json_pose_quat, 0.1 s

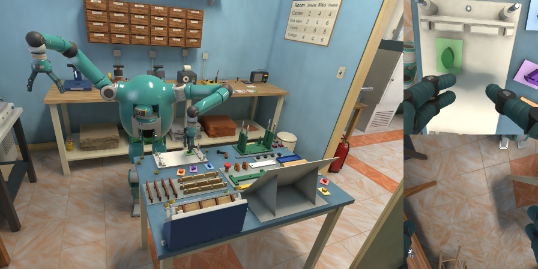R 373 -481 407, 0 0 -100, 0 100 0, 126, tips 0 -75 146, 12 74 147, -12 74 147. L 423 260 91, -3 -3 -100, 97 23 -4, 34, tips 0 26 145, 12 -25 146, -12 -25 147. Base. Camera 1636 63 805, -87 19 -45, 17 98 9
{"right": {"position": [0.373, -0.481, 0.407], "rotation": [0.000, 0.001, 1.000, 0.000], "gripper": 0.126, "thumb": [0.000, -0.075, 0.146], "index": [0.012, 0.074, 0.147], "middle": [-0.012, 0.074, 0.147]}, "left": {"position": [0.423, 0.260, 0.091], "rotation": [0.001, -0.619, -0.785, 0.022], "gripper": 0.034, "thumb": [0.000, 0.026, 0.145], "index": [0.012, -0.025, 0.146], "middle": [-0.012, -0.025, 0.147]}, "base": [0.000, 0.000, 0.000]}

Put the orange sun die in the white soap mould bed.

{"right": {"position": [0.373, -0.481, 0.408]}, "left": {"position": [0.479, 0.238, 0.091], "rotation": [0.002, -0.588, -0.809, 0.013], "gripper": 0.035, "middle": [-0.012, -0.026, 0.147]}}
